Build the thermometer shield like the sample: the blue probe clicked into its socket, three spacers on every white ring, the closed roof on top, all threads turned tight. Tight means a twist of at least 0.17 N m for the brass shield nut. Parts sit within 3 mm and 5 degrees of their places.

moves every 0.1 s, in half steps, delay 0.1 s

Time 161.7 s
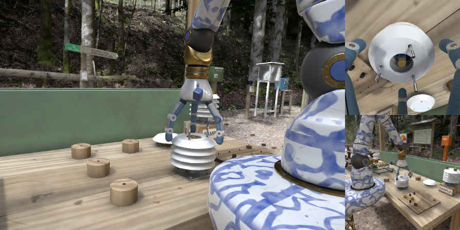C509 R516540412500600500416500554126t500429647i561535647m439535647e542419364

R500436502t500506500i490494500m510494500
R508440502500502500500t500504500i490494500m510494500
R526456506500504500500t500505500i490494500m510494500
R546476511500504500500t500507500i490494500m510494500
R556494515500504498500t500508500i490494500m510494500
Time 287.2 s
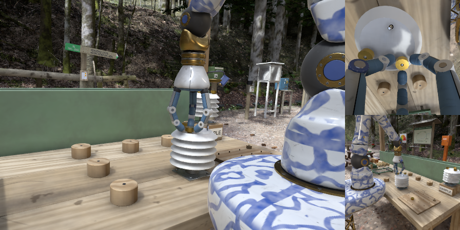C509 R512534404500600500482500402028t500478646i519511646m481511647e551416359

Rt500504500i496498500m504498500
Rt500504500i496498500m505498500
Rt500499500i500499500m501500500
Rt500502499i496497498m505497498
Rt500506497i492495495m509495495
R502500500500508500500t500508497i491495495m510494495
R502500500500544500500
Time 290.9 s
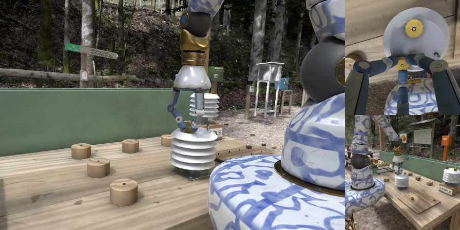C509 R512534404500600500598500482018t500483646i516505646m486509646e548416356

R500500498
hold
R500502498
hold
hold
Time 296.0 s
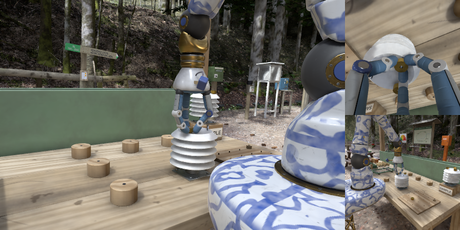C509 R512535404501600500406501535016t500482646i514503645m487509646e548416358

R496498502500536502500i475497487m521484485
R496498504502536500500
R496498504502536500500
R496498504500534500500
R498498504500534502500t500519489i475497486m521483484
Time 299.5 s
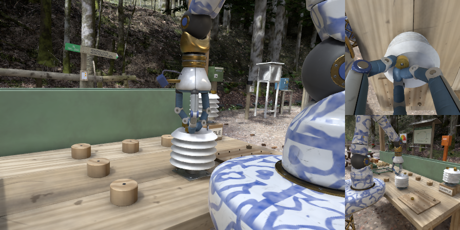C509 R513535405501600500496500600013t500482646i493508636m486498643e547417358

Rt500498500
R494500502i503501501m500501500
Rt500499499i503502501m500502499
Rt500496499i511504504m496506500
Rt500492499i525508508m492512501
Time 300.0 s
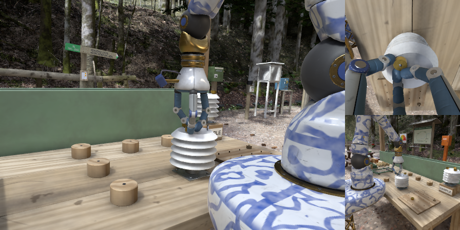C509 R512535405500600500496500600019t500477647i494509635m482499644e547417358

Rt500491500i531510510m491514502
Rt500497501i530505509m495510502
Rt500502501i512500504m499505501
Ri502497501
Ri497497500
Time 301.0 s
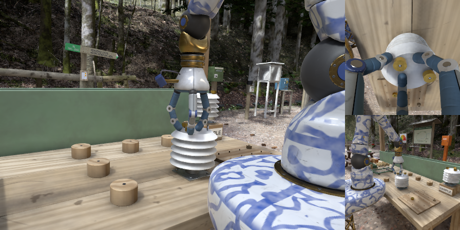C509 R512535405500600500496500600039t500473647i524514646m476514646e547417358

R500498498500474500500m504498500
R500500500500456500500t500504499i496498499m503498499
R502500500500440500500t500509496i489494495m511494495
R502500498500432500500t500499500i499500500m501500501
R500500500500434500500i503501501
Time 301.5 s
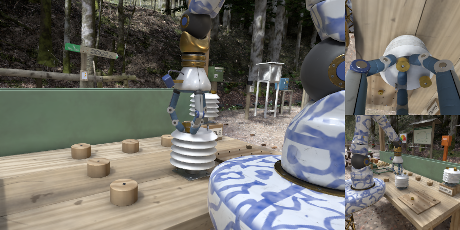C509 R512535404500600500463500593023t500481645i517510645m482510645e549416357

R500500500500460500500t500495502i504501502m496503503
R500500500500488500500m498501501
R500500500500498500500i501500500
hold
hold
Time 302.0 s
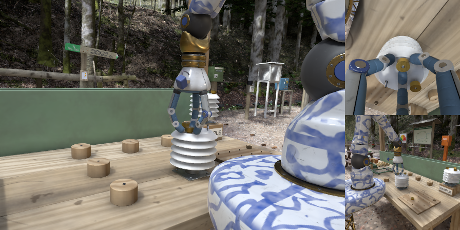C509 R512535404500600500435500576029t500477647i520511647m481511647e549416358

Rt500503500i498499500m502499500
Rt500505500i496498500m505497500
Rt500506500
R500500500t500501499i496498500m505497499
Rt500500499i496498500m501499499
Rt500506498i496498499m505497498
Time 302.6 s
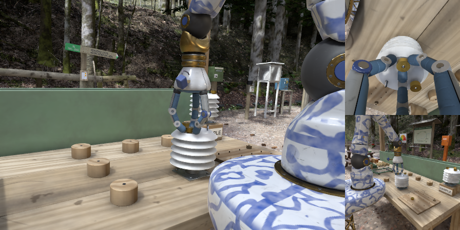C509 R512535404500600500436500577022t500480647i516509647m484509647e549416358

Rt500513495i487493493m515492492
Rt500519491i479488486m523487485
Rt500514493i482490489m520489488
R498498502t500513494i483491490m518490489
R496498504
hold
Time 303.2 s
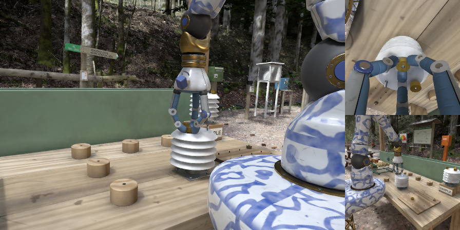C509 R512535404500600500436500577017t500484646i515508646m486508646e549416358

R496498506500502500500t500516492i481491489m521489488
R494498504500512500500t500518491i478490487m523488486
R494498504500522502500t500520489i476489485m525488484
R494498504502526502500
R496498504502528500500m525487483
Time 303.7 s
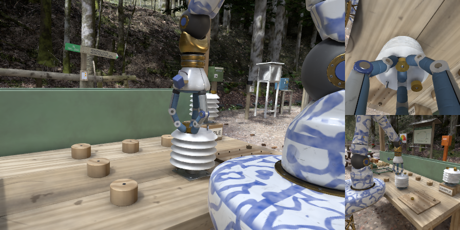C509 R512535404500600499442501582017t500483646i515506646m486508646e548417358

R496498504500528500500i477492486
R496498504500526502500
R496498504502516502500i476494486m523484483
R496498504502506500500
Ri475496486m522483483
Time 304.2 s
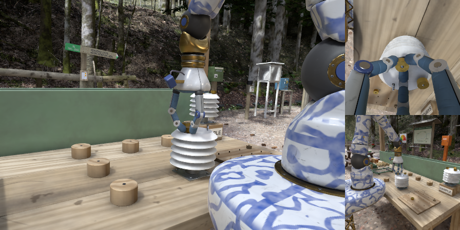C509 R512535404500600500462500592016t500483646i515504645m487510646e548416358

hold
R496498504500504502500
R496498506500516502500i474497486m522482483
R498498506500530500500
R498498506502536500500i474498486
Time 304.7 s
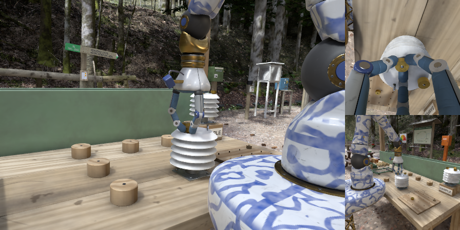C509 R512535404500600499467501594016t500483646i515504645m487509646e548417358

R498498506502536500500
R498498506500524502500
Ri474499486m522481483
hold
R498498506502500500500
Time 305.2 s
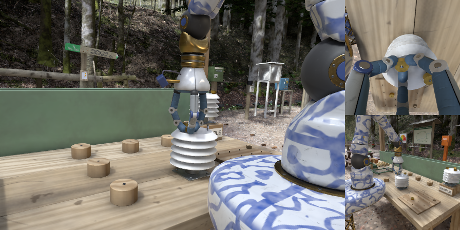C509 R512535404500600499489501599016t500483646i515505645m486508646e548417358

hold
hold
R500498506500516500500t500521489i475499487
R500498506500530500500
R500498506502534502500
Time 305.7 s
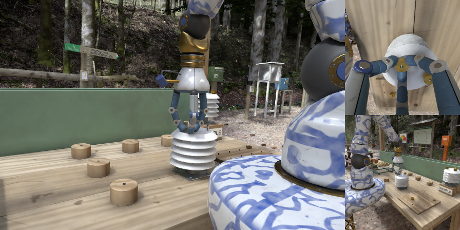C509 R512535404501600499493501600016t500483646i514506645m486508646e547417358

R502498506502534502500
R502498506500534500500
R502498506500534500500
R502498506502522500500
hold
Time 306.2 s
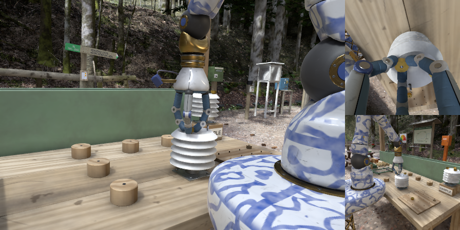C509 R512535404500600499524500597016t500483646i514506645m486508646e547417358

hold
R502498506500516500500
R504498506500530500500t500521488i476499488
R504498506500534500500
R504498506500534500500
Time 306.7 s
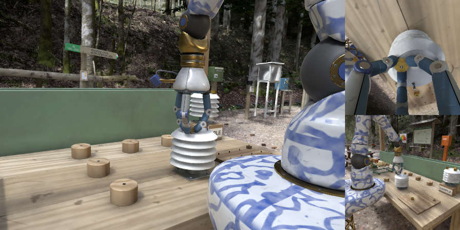C509 R512535404500600500537500593016t500483646i514507645m485507646e547417358

R504498506502534500500
R506498506502534500500
R506498506500522500500
hold
R502498504t500523487i486491491m521483483
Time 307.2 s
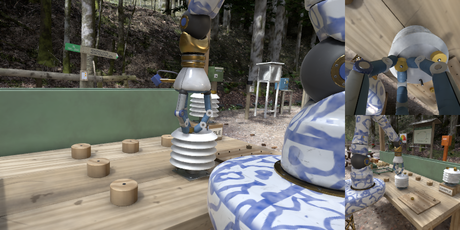C509 R512535404500600499561500580016t500482647i507513644m487507646e547417357

Ri502488499
Ri509489504m521482483
Ri510488504
Ri510486502m520482483
Rt500519490i506492501m516488488
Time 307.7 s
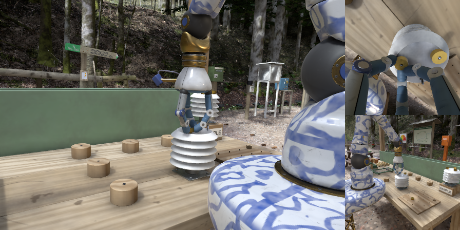C509 R513535404500600499561500579014t500481647i497512640m488506645e548416357

Rt500507497i502497500m505495496
Rt500500499i500501500m500501500
Rt500499500i501501501m499501500
Rt500499500i503501501m499501500
Rt500499500i504501501m499501500
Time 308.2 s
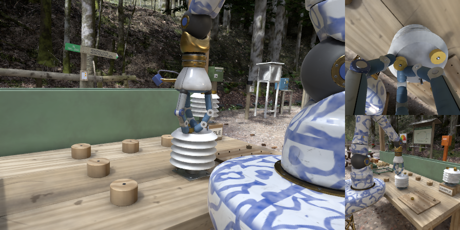C509 R513535405500600500561500579018t500478647i497513640m486507646e547416357

Rt500496499i510503502m495504499
Rt500491499i520507505m490507500
Rt500493499i521502505m491506500
R500500500t500498500i516499504m494504501
Rt500502500
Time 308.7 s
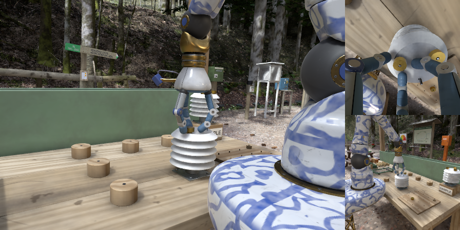C509 R513535405500600500561500579038t500470646i518517645m477513646e547417357

Ri504498501
Ri502499501
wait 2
R498500496500498500500t500504500i496497500m504498500
R498500492500492500500
R498500494500484500500t500504500m504498500
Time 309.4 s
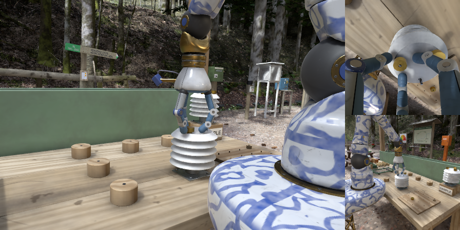C509 R512535405500600500561500579038t500473646i523514647m476514647e547417357

R500498498500476500500t500503499i496498498m504498498
R500498498500470500500t500509497i488493495m512493495
R500500498500466500500t500502499i497498499m503498499
R500500500500478500500t500507497i490494496m509494496
Rt500496502i504502502m495503503
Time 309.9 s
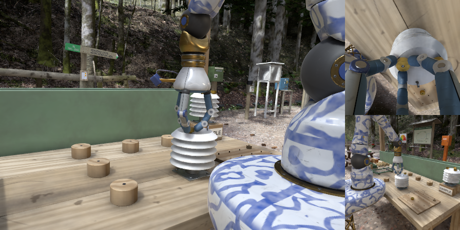C509 R512535404500600500540500591021t500481645i516510645m485508644e548416357

R500500498i505502502
Rt500495503i506503502m494505503
Rt500498501i503501501m498502501
Rt500502500i497499500m503499500
Rt500506500i495497500m505497500
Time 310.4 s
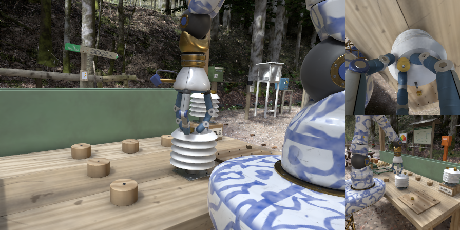C509 R512535403500600500538500593031t500477647i521512647m480512647e548416357

Ri495497500m505497500
Rt500505500i495497500m505497500
Rt500506500i499499500m505497500
Rt500504498i494497497m506497497
Rt500512494i484491491m515491491
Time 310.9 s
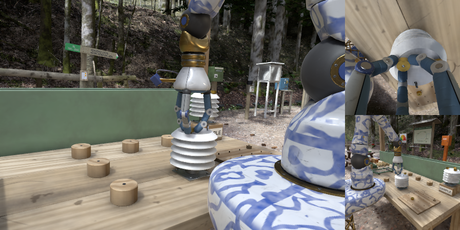C509 R512534403500600500538500593020t500483648i517510648m485509648e548416357

Rt500518489i476486484m522487484
Rt500514492i480489488m518489488
R500498502t500513493m517490489
R500498504i481490489
R500498506
R502498506t500516492i479489488m520490488
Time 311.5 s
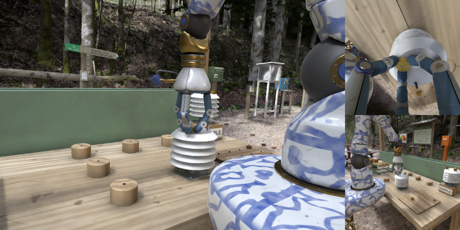C509 R512535404501600500538500593017t500484646i516508646m486507646e548416357

R500498506500512502500t500519490i477488486m522489486
R498498506500524502500t500521489i475488484m524488484
R498498506502528500500
R500498506502528500500
R500498506500528500500i475490485
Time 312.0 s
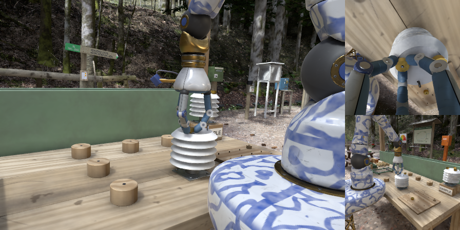C509 R512535404500600500552500586016t500483646i515505646m487508646e548416357

R502498504500526500500
R502498504502518500500i474493485m523485484
hold
Ri473495485m522483483
hold
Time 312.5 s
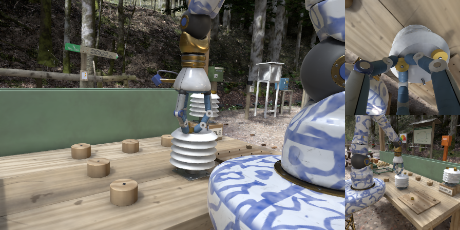C509 R512535404500600500564500577016t500483646i516504646m487509646e548416357

Ri473496485
R502498504500502500500m522483484
R502498504500516500500
R502498504500530500500t500521488i473497485m521482483
R504498504500536500500
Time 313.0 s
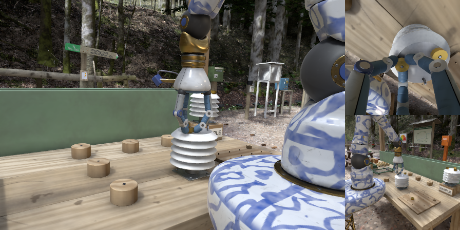C509 R512535404500600500570500572016t500483646i515504646m487509646e547416357

R504498504500536500500
R504498502502524500500i472499485m521481483
hold
hold
R504498504500502500500
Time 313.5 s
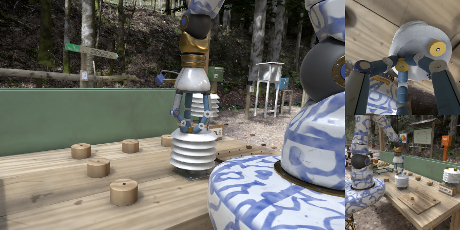C509 R512535404500600500582500557016t500483646i515505646m486508646e547416357

R504498502500504500500i472499485m521480483
R504498502500516500500
R506498502500530500500
R506498500500538500500
R506498500500536500500
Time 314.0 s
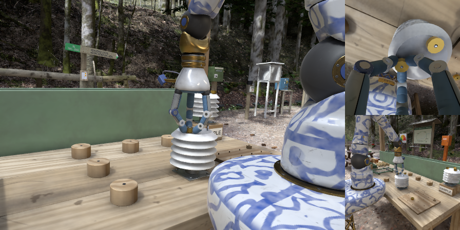C509 R512535404500600500590500544016t500483646i514506646m485507646e547416357

R506498500500522500500
hold
hold
R506498500500516500500i474498486
R506498500500530500500
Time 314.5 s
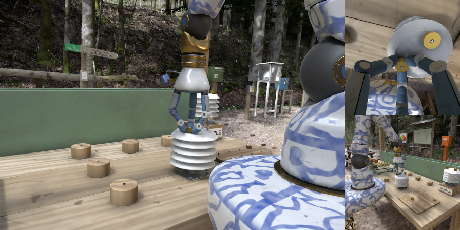C509 R512535404500600500595500531016t500483646i514506646m485507646e547416357

R508498498500536500500
R508498498500536500500
R506498498500536498500
R506498498500532498500
R506498498500522500500
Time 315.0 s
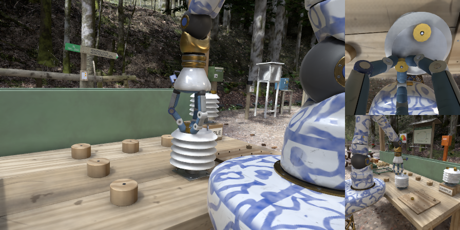C509 R512535404500600500600500500016t500483646i514506646m485507646e547416356

hold
hold
R506498496500516500500i474499487
R508498496500530500500
R508498496498534498500
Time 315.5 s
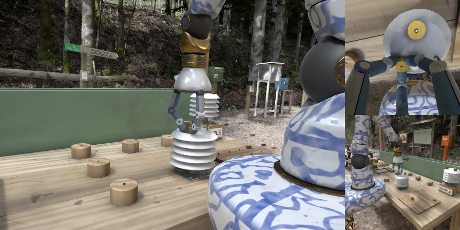C509 R512535404499600501599501486016t500483646i514506646m485507646e548416356

R506498496498534498500
R506498496500536500500
R506498494500534500500e500500492
R506498494500522500500
hold
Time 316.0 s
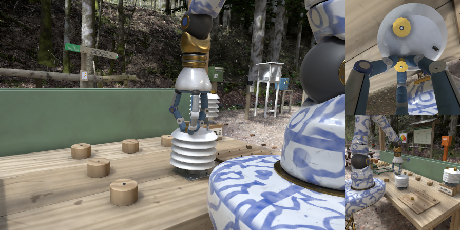C509 R512535404500600500591501458016t500483646i514506646m485507646e547416355

hold
R500498496498498498500t500517492i482496491m518486488
R496498496498492498500t500506498i493500498m506494497
R498498496500486500500t500499500i500501500m499500500
R498498496500474500500t500498500i500501500
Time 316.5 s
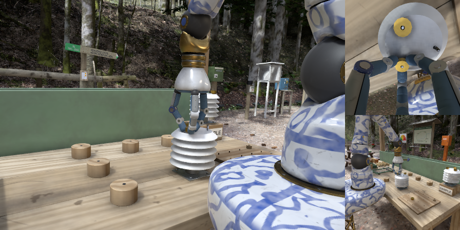C509 R512535404500600500592500461018t500483647i515506647m485508647e546417355

R500500496500448500500t500498499i500501499m498500499
R500500498500424500500t500498500i500501499m498501500
R500500500500416500500t500497500i501501499m497502500
R498500500500412500500i502500499
R500500500500412500500t500499500m498501500
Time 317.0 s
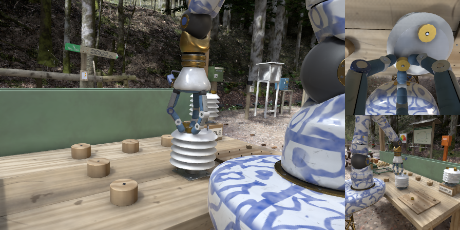C509 R512535403500600500598500520025t500479647i518510647m482509646e547416356

R502498500500412498500
R500498500500412498500i501501500
R498500500500412500500m500501500
R500500500498412500500i501502501
R502500500498418500500m500501500
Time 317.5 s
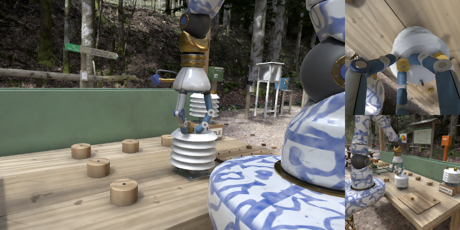C509 R512535403500600500550500586028t500478647i519510646m481510647e548416357

R500500500500448500500
hold
hold
R502500508
R504500516t500499500
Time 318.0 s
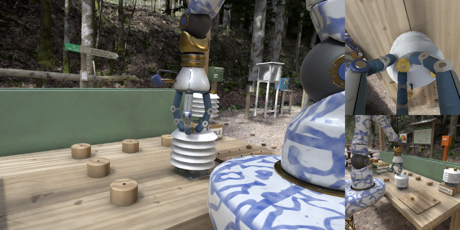C509 R512535404500600500521500598029t500478647i520511647m481511647e548416357

R504500516
R504498514500502500500
R502500510500516500500t500503499
R502502506500530500500t500506498
R502500504500536500500t500508498
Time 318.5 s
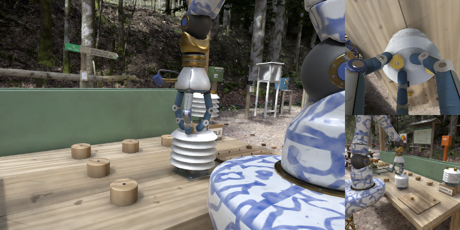C509 R513535406500600500529500596033t500472648i520511647m481511647e547417358

R504500502502538500500t500509498
R506500502502538500500t500510497
R506500502500538500500t500511497
R504500502500538500500t500511496
R504500502500538500500t500512496
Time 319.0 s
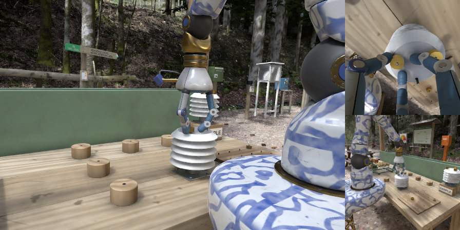C509 R514535406500600499560500580032t500473648i520511647m481511647e547417358

R506500504502538500500t500513496
R506498504502538500500t500513496
R504498504500538500500t500514495
R504500504500536500500
R504500506502524500500t500515494
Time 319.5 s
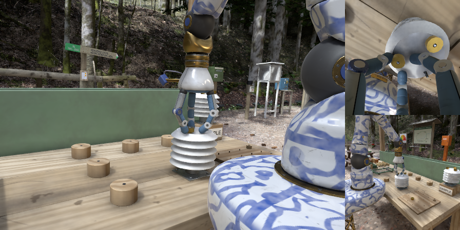C509 R514535405500600499583500556031t500474648i520511647m481511647e548416357

Rt500515494
Rt500516494
Rt500516493
Rt500517493
R502500510500506500500
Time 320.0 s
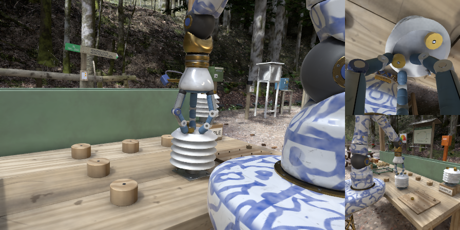C509 R515535404500600500586500550031t500475648i520511647m481511647e548416357

R504498510500518500500t500518493
R506498508502528500500t500518492
R506500508502522502500
Rt500519492
R504498512t500519492
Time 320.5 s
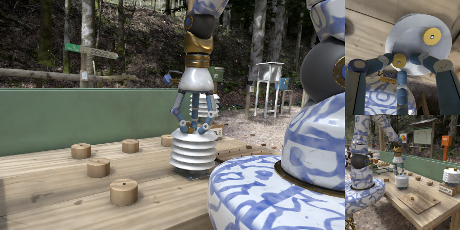C509 R515535404500600499592500539031t500475647i520511647m481511647e549416356

R504498512502504500500
Rt500520491
Ri499500500
R504498512t500517492i502502500m497502500
R500498508t500515492i504503500m496503500
R494498504t500514492i505504500
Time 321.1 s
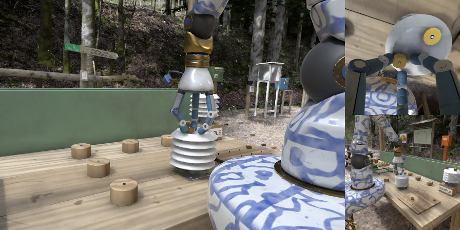C509 R514535404500600500592500538031t500476647i520511647m480511647e549416356

R490498504
R488498502t500510494i504502500
R494498502500502500500t500508496i501500500
Rt500504498i499499500
Rt500501499
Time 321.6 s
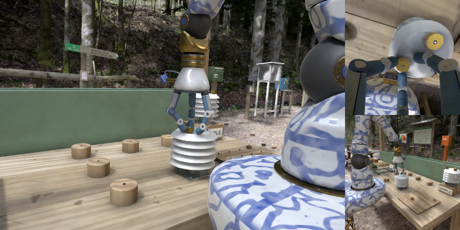C509 R512535404500600500593500537033t500483642i525515647m477514647e548416356

Rt500499500i499499500
Rt500498501
Rt500497502
R500494500t500495503
R502470500t500494503i499499500m501499500
R504448502500492500500
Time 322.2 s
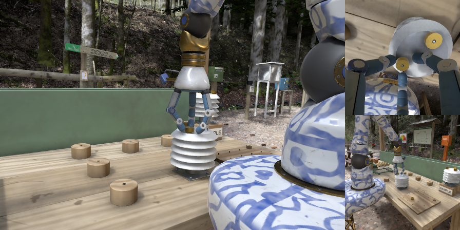C509 R512533404500600500593500537035t500478645i524514647m477514647e548416356

R522452510500464500500
R538470518500438498500
R546488521500426498500
R548502523500422500500
R548506523500420500500
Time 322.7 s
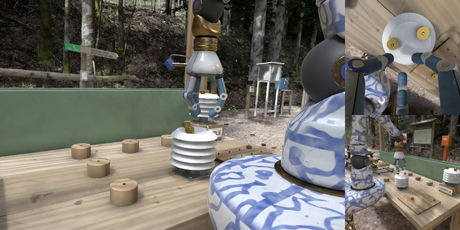C509 R521525408500600500566500575036t500475646i523513647m478513647e558415354

R548506523500420498500
R548506523500422498500
R548508523500420498500
R548512521500420498500
R546516519500420498500
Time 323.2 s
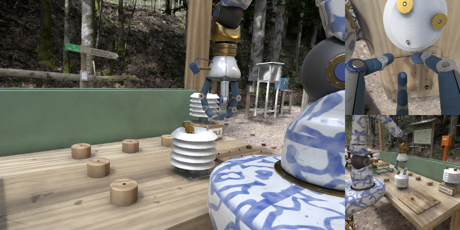C509 R534527414500600500497500600036t500475646i523513647m478513647e559415355

R542520520500422498500
R540524520500422500500
R538528520500420500500e470506522
R538532520502420498500e466508526
R536534518502420498500
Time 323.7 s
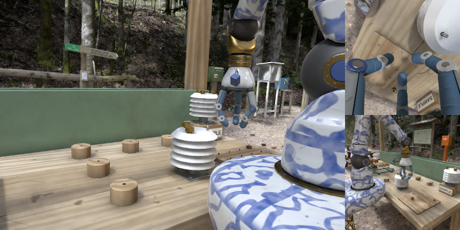C509 R545534419499600499429500571036t500475646i523513647m478513647e555416360

R538534518500422498500
R538534518500422500500
R538534518500420500500
R538534518500420500500
R536534516500420500500
